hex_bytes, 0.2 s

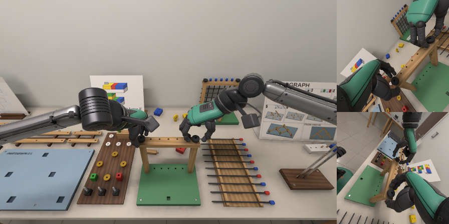R 91 360 299, 1 100 1, -99 1 16, 34, tips 15 22 124, 24 72 126, 6 71 125, -10 41 63, -22 40 57. L -90 359 299, -1 100 0, -29 0 -96, 35, tips 15 -21 124, 24 -72 125, 6 -72 125, -10 -41 64, -22 -40 57. Base. Head 0 35. Camera 1354, 0 64 77, 100 0 0

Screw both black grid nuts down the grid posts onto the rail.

8008008007FF7F842DA358008008008008008008008008008007FE80E8008008007FF8058057FC7FD40AA0B8008008008008008008008008008007FE80E8087FF814800800800800800
